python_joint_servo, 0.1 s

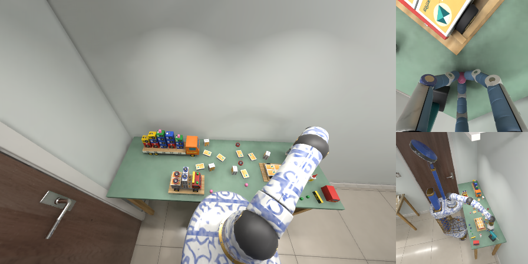R joints 41 71 -4 53 -2 53 -53, 506 -449 17, -2 -10 -99, 98 19 -4, 12, tips 0 -14 145, 12 7 145, -12 7 145. Torso joints 578. Base. Camera 18 155 800, 66 4 -75, 6 -100 0
arm.servo_j([0.723, 1.232, -0.067, 0.929, -0.036, 0.929, -0.917])
arm.gripper.move(0.012)
arm.move_thumb(0.000, -0.014, 0.145)
arm.move_index(0.012, 0.007, 0.145)
arm.move_middle(-0.012, 0.007, 0.145)
torso.move(0.578)
base.move(0.000, 0.000, 0.000)

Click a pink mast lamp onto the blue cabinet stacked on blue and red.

arm.servo_j([0.718, 1.188, -0.068, 0.962, -0.037, 0.939, -0.915])
arm.gripper.move(0.000)
arm.move_thumb(0.000, -0.001, 0.139)
arm.move_index(-0.005, -0.003, 0.135)
arm.move_middle(0.004, -0.002, 0.135)
